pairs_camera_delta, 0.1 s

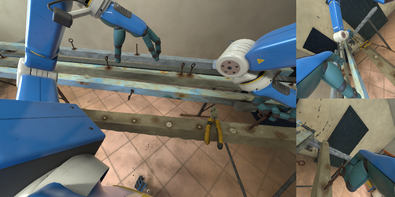R 368 57 341, 32 74 59, 74 20 -64, 0, tips 21 44 80, 17 49 125, 6 44 74. L -33 -124 349, 8 55 83, -100 8 5, 96, tips 15 13 123, 21 -106 124, 4 -107 125. Camera 1508, 0 -69 -72

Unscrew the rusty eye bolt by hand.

R: position x=+11 y=-14 z=+15 rotation rx=-0.1 ry=-0.1 rz=+0.3 grip=+1 thumb thumb_x=+0 thumb_y=+0 thumb_z=+0 index index_x=-2 index_y=+7 index_z=+1 middle middle_x=+0 middle_y=+0 middle_z=+0 | L: position x=+5 y=-1 z=+2 rotation rx=-0.1 ry=-0.1 rz=+0.1 thumb thumb_x=+0 thumb_y=+0 thumb_z=+0 index index_x=+0 index_y=+0 index_z=-1 middle middle_x=+0 middle_y=+0 middle_z=+0
